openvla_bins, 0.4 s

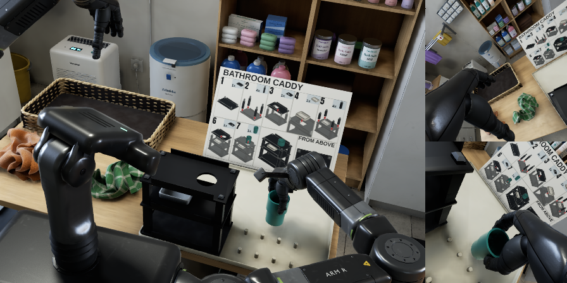R 173 158 1283, -6 80 59, -12 -60 79, 50, tips 15 15 124, 24 80 125, 6 81 125, -10 41 57, -22 41 52. L -231 -218 1064, -6 80 60, -23 57 -79, 96, tips 15 12 123, 21 -106 124, 4 -106 125, -13 -107 122, -28 -104 102. Base. Camera 996, 6 -80 -59

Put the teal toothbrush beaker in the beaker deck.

131 72 86 128 128 128 95 128 128 128 128 128 128 128 128 128 127 129 128 128 128 128 128 128 128 128 128 128 255 128 128 128 128 128 128 128 128 128 128 128 128 128 128 128 128 128 128
